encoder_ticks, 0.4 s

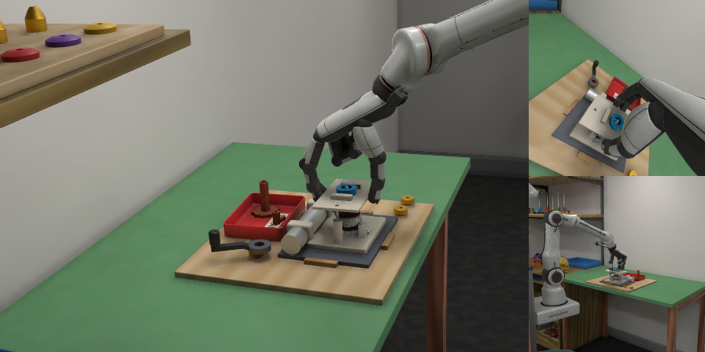R joints 7 -4 119 12 37 -41, 586 1 109, -2 1 -100, 98 19 -1, 81, tips 21 15 177, 33 117 178, 9 117 178, -15 60 80, -31 60 72. Torso joints 324. Base. Camera -66 1254 659, 52 -78 -34, -84 -53 -6
2126,2008,3397,2181,2470,1576,81,21,15,177,33,117,178,9,117,178,-15,60,80,-31,60,72,324,0,0,2048

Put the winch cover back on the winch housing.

2127,2013,3405,2193,2456,1569,66,22,31,176,33,109,178,9,110,177,-15,61,79,-30,59,72,324,0,0,2048
